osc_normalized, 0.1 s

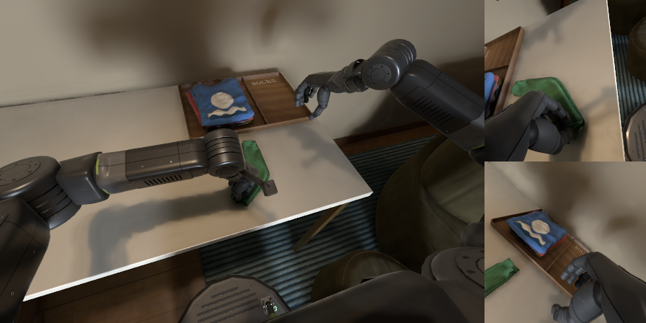R 503 -318 954, 8 9 -99, 97 21 10, 43, tips 15 18 124, 21 76 125, 4 76 125, -13 76 122, -28 79 109. L 359 -85 811, -16 23 -96, -55 79 28, 0, tips 16 -43 122, 21 -57 125, 4 -56 124, -12 -53 122, -27 -55 109. Base. Head -17 49. Camera 109 14 1325, 56 -22 -80, -30 -95 5

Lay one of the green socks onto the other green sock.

[0.000, 0.000, 0.000, 0.000, 0.000, 0.000, 0.10, 0.000, 0.000, 0.000, 0.000, 0.000, 0.000, 0.000, 0.000, 0.000, 0.000, 0.000, 0.000, 0.000, 0.000, 0.000, 0.006, -0.011, 0.002, 0.057, 0.037, 0.000, 1.00, 0.000, 0.000, 0.000, 0.000, 0.000, 0.000, 0.000, 0.000, 0.000, 0.000, 0.000, 0.000, 0.000, 0.000, 0.000, 0.000, 0.000, 0.000, 0.000, 0.000]
